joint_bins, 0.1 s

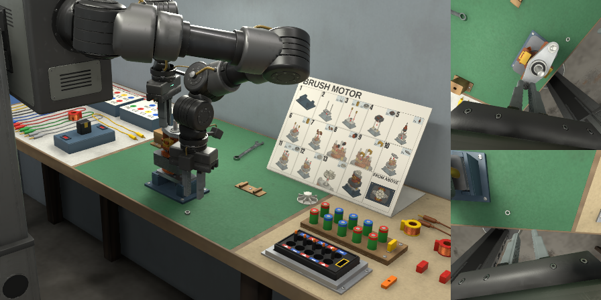R joints 82 32 -125 136 -66 -32 -17, 301 -240 973, 0 0 -100, 43 -90 0, 25. L joints 105 -8 -120 114 -55 1 -32, 371 -5 1072, 0 0 -100, -88 -48 0, 12. Torso joints 925. Base. Camera -483 -1360 1678, 57 72 -40, 79 -61 1

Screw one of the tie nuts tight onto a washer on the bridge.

128 128 128 128 128 128 128 58 130 127 125 128 132 129 84 19 128 128 128 128
